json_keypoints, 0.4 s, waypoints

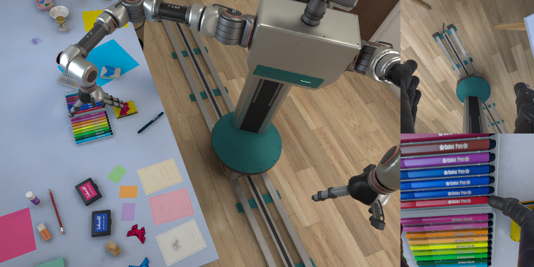R 346 -718 28, 0 0 -100, -54 84 0, 126, tips 0 -94 133, 23 36 146, 0 103 128, -23 104 128. L 661 129 368, 0 0 -100, 0 -100 0, 126, tips 0 76 145, 23 -74 147, 0 -74 147, -23 -74 147. Base. Camera 1004 -279 1115, -52 0 -86, -19 98 11
{"right": {"points": [346.0, -718.4, 147.8, 385.3, -779.5, 27.5, 305.8, -656.9, 28.0], "thumb": [0.0, -94.1, 133.1], "index": [23.0, 36.0, 146.2], "middle": [0.0, 103.4, 128.0], "ring": [-23.0, 104.4, 127.5]}, "left": {"points": [660.7, 129.5, 488.0, 660.7, 56.4, 368.0, 660.7, 202.5, 367.9], "thumb": [0.0, 75.7, 144.9], "index": [23.0, -74.0, 146.6], "middle": [0.0, -74.0, 146.6], "ring": [-23.0, -74.0, 146.6]}, "base": [0.0, 0.0, 0.000]}

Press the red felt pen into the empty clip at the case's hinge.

{"right": {"points": [345.1, -717.5, 141.8, 384.6, -778.8, 21.6, 305.1, -656.2, 21.9], "thumb": [0.0, -94.2, 133.6], "index": [23.0, 38.5, 148.1], "middle": [0.0, 103.0, 127.9], "ring": [-23.0, 105.0, 126.9]}, "left": {"points": [660.8, 129.1, 487.7, 660.7, 56.0, 367.7, 660.8, 202.1, 367.7]}, "base": [0.0, 0.1, 0.000]}
